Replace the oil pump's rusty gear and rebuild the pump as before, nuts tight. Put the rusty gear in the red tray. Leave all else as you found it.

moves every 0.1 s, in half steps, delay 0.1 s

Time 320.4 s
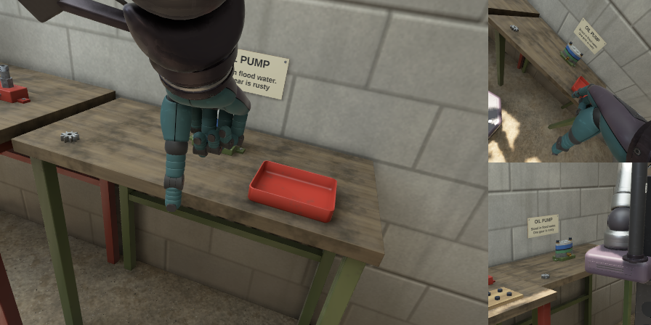C529 R491549328502600500514500599072t515488623i515605624m506543575r490540567l479539560e432447341

R593502572503492460500
R611500592503492452500
R624494612504492445500
R634488629505494440500e514512517
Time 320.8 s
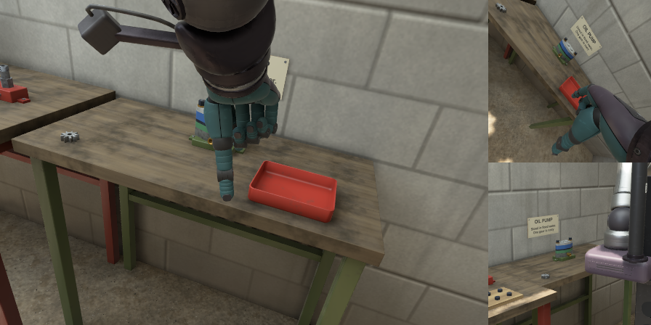C529 R505549338521598502509496599072t515488623i515605624m506543575r490540566l479539560e433448343

R638480645505498435500e514512517
R636474658505502435500e515514519
R627470665504508438500e516516525
R613468666505514444500e518518529
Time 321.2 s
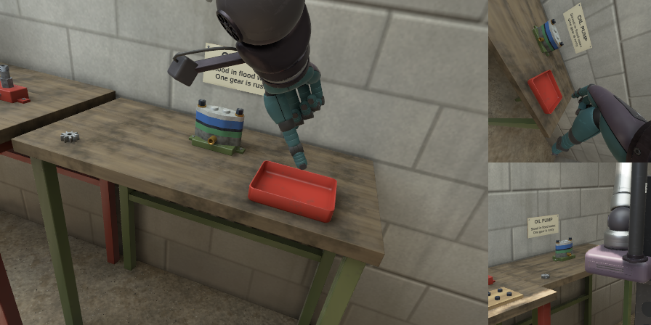C529 R529547359552585504505492600072t515488623i515605624m506543575r490540566l479539560e436450346

R594470660503522452500e517520530
R573478647503528464500e517520530
R551490632502532478500e517522530
R531504613501536493500e518522529
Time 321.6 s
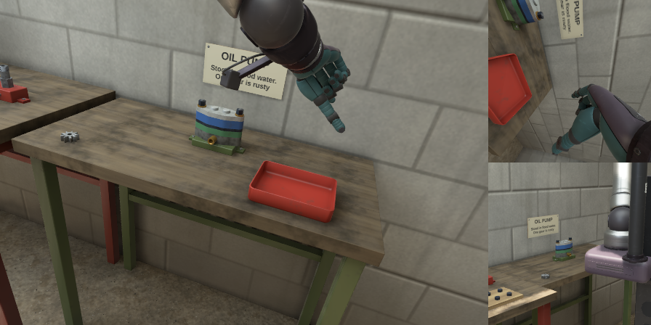C529 R547542385573568499512488599072t515488623i515605624m506543575r490540566l479539560e439453351

R513518596499536507500e519522526
R495532581500534521500e518522524
R476544571500530532500e517522522
R459550566503526542500e516522521
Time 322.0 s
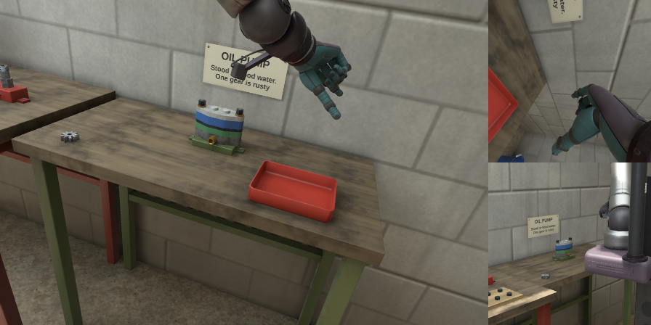C529 R552544401572568485531488594072t515488623i515605624m506543575r490540566l479539560e442457355

R443552566504520548500e514520517
R428550572506512552500e515520515
R418546578510504554500e514520513
R411538582511498553500e515518510
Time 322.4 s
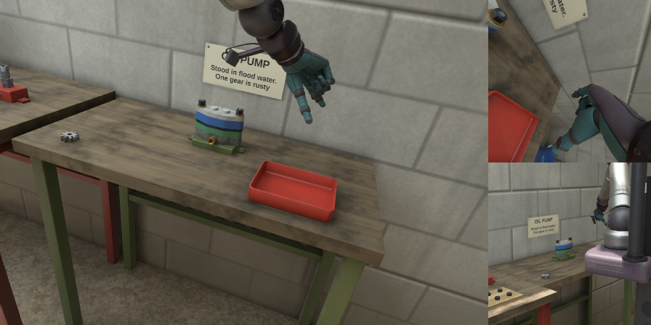C529 R544553411551583478544496589072t515488623i515605624m506543575r490540566l479539560e445460358

R405526585515492551500e514518508
R405516585516488549500e513516507
R408506581516486546500e511516508
R416498575518484540500e510514506
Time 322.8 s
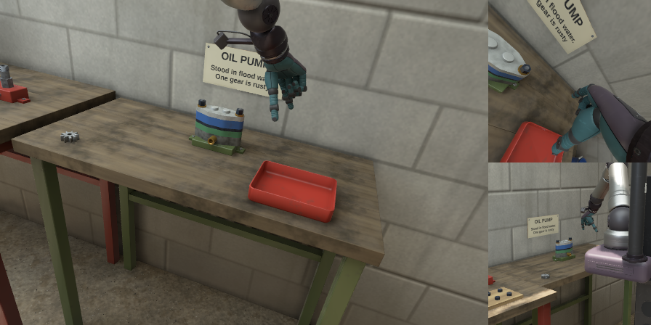C529 R529559425525596485542503591072t515488623i515605624m506543575r490540566l479539560e447463360

R424492565517486534500e509512504
R438490553516486528500e509510504
R452490541512490521500e506508503
R466492528511492515500e504506503
